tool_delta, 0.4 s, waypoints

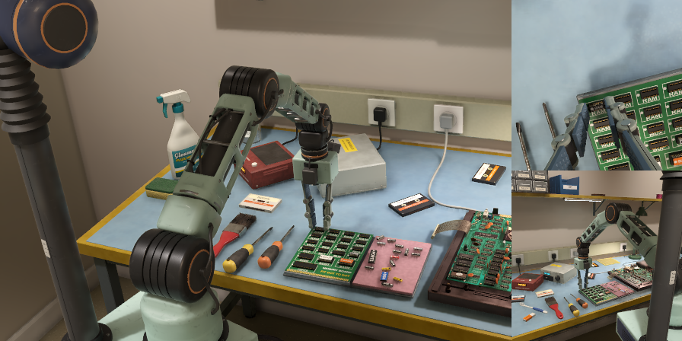R 60 948 1516, 0 100 0, 92 0 -40, 25. Base. Camera 1815, -5 46 89, 99 10 0

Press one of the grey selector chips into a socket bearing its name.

R498523480500500500505 B500500500
